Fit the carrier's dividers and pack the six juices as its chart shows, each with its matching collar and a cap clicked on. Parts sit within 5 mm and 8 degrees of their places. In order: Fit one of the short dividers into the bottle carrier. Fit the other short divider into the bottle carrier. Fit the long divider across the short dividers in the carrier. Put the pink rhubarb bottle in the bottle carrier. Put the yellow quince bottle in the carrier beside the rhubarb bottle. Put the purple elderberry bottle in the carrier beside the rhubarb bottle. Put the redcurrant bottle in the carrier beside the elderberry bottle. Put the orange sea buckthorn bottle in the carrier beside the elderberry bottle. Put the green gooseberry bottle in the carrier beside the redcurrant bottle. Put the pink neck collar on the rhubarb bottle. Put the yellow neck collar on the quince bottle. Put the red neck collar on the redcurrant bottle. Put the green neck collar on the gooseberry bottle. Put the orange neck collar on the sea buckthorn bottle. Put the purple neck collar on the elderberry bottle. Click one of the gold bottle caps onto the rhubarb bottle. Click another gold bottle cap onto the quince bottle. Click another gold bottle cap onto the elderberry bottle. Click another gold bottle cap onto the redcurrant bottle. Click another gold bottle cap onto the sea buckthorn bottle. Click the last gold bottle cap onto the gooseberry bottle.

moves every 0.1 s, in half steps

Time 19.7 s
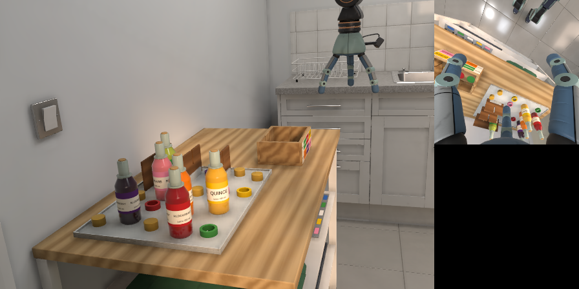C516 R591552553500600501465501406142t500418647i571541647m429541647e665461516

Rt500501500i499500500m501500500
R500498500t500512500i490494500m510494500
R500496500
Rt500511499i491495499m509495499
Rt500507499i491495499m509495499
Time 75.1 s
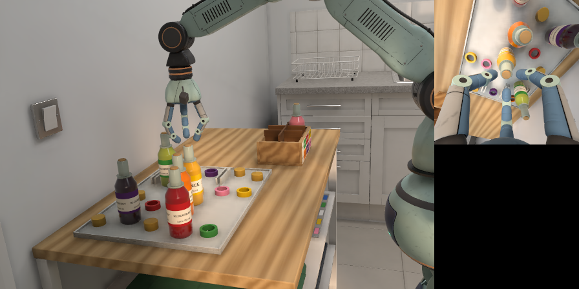C516 R475571518499600501408499539039t500473646i524514646m477514646e555480496

hold
hold
R500510500
R500522500
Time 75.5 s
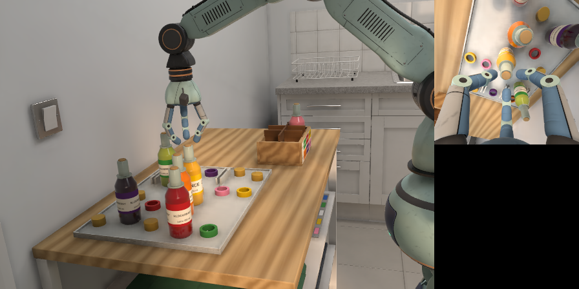C516 R475572518499600501408499539039t500473646i524514646m477514646e555481496

R500532500
R500536500t500505500i497498500m504498500
R500532500
R500524500m504498500
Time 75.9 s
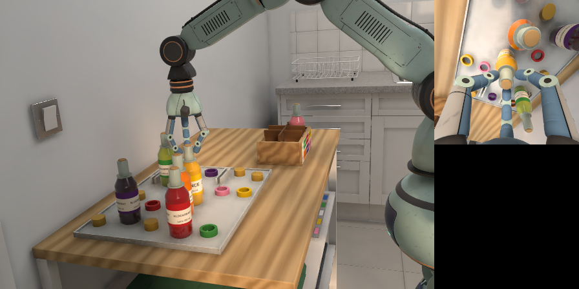C516 R475579518499600501408499539032t500477646i522512646m480512646e553483497

R500512500t500505500i497498500m504498500
Rt500505500i497498500m504498500
Rt500499500i497498500m504497500
Rt500498500i497498501m504497500
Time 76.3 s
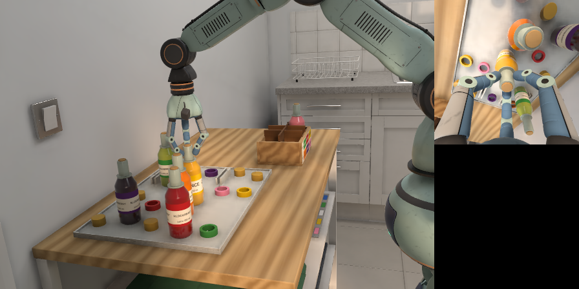C516 R475580518499600501408499539026t500479647i519510646m483510647e553483497

Ri497498501m499500500
Ri496498500m499501500
Ri495497500
Ri495497500
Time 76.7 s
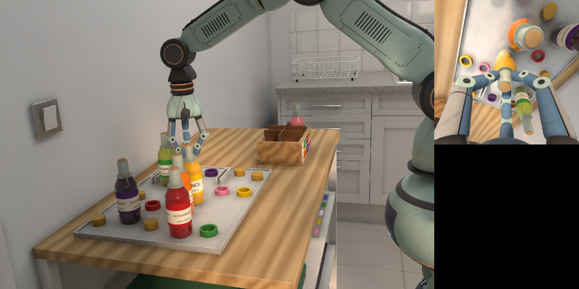C516 R475580518499600501408499539025t500478647i515509647m482510647e553483497

Rt500505498i494497497m506497497
Rt500514494i485491490m517491491
Rt500520490i478487484m524486485
Rt500523488i474485480m527484482
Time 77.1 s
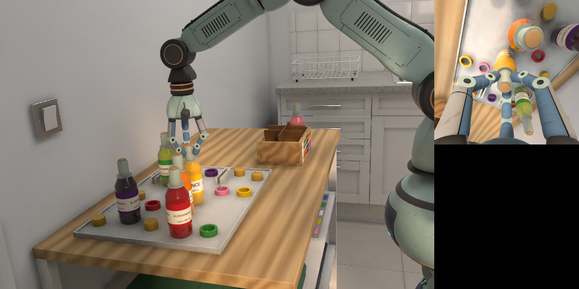C516 R475580518499600501408499539020t500480646i513507646m485509646e553483497

hold
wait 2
Rm525484482
R500496500
hold
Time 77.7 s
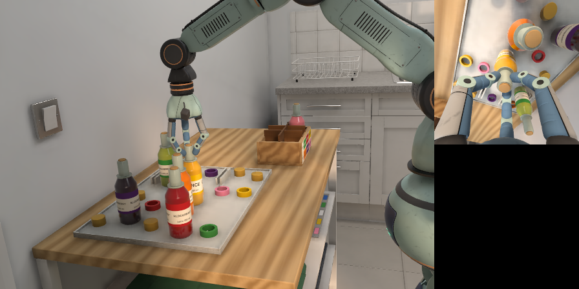C516 R475580518499600501408499539020t500480646i513507646m485509646e553483497

hold
R500486500
R504470502
R508446511
